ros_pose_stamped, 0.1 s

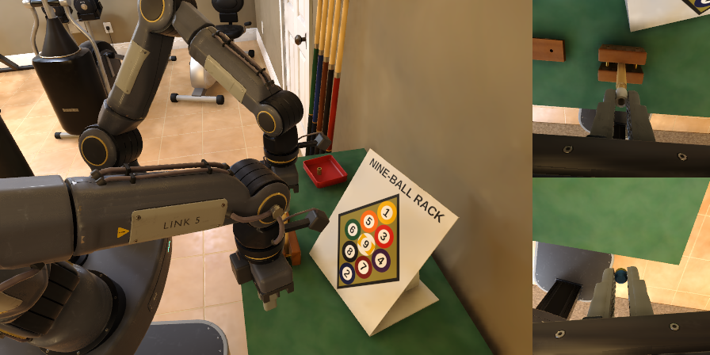R 422 -191 204, 0 0 -100, 38 -92 0, 12. L 459 67 171, 0 0 -100, 12 -99 0, 11. Base. Camera 453 -548 732, -3 78 -62, 100 -1 -7
right_pose: {position: {x: 0.4217, y: -0.1912, z: 0.2041}, orientation: {x: -0.981, y: -0.196, z: 0.000, w: 0.000}}
right_gripper: {position: 0.0120}
left_pose: {position: {x: 0.4593, y: 0.0671, z: 0.1710}, orientation: {x: -0.998, y: -0.062, z: 0.002, w: 0.001}}
left_gripper: {position: 0.0114}
base: {forward: 0.0000, left: 0.0000, turn_left: 0.000}

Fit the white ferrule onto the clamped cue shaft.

right_pose: {position: {x: 0.4220, y: -0.1912, z: 0.2039}, orientation: {x: -0.981, y: -0.196, z: 0.000, w: 0.000}}
right_gripper: {position: 0.0000}
left_pose: {position: {x: 0.4588, y: 0.0667, z: 0.1664}, orientation: {x: -0.998, y: -0.062, z: 0.000, w: 0.001}}
left_gripper: {position: 0.0000}
